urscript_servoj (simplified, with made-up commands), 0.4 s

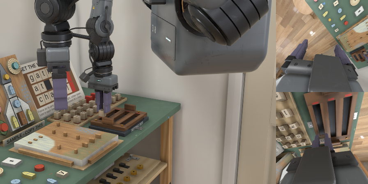R joints -27 121 -47 127 -11 -9 -119, 169 -506 67, 0 0 -100, -78 63 0, 19. L joints 138 -7 -122 119 -35 26 -146, 317 -46 268, 0 0 -100, 0 -100 0, 94. Torso joints 591. Base. Camera 319 927 587, -18 -94 -31, -98 19 0
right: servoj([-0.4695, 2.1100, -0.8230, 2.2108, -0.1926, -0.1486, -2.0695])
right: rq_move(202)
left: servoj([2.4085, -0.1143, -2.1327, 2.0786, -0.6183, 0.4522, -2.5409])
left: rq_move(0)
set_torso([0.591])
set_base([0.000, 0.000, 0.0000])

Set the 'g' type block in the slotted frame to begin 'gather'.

right: servoj([-0.4742, 2.1003, -0.8214, 2.2032, -0.1929, -0.1515, -2.0730])
right: rq_move(255)
set_base([0.000, 0.000, 0.0001])
